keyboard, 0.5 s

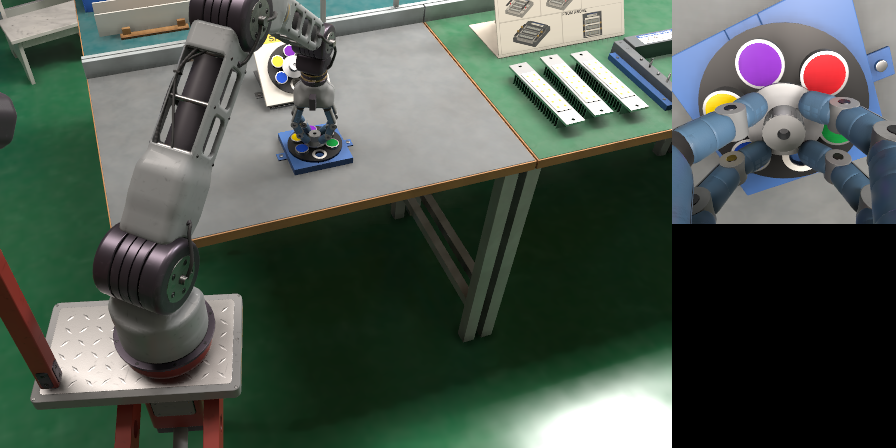R -36 1029 1296, 0 100 0, 100 0 -6, 19, tips 18 -18 147, 18 17 146, -18 17 146, -18 -17 147. Base. Camera 1084, 1 72 70, 100 -1 0

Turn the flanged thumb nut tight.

> q64 x1
